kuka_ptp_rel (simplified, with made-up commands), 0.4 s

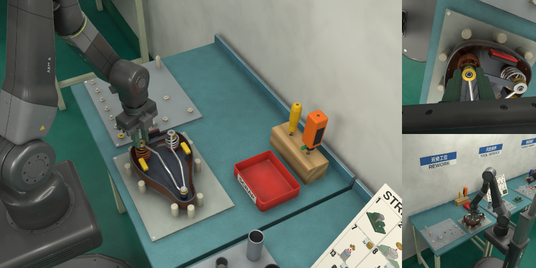R joints -29 34 120 0 26 -84, 364 96 115, 0 0 -100, 92 39 0, 22. Torso joints 528. Base. Camera 145 -737 1002, 31 63 -72, 89 -45 -1

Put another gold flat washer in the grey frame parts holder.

PTP_REL {A1 -4.62, A2 -3.31, A3 -1.57, A4 0.02, A5 4.91, A6 4.59}
GRIP(17.3)
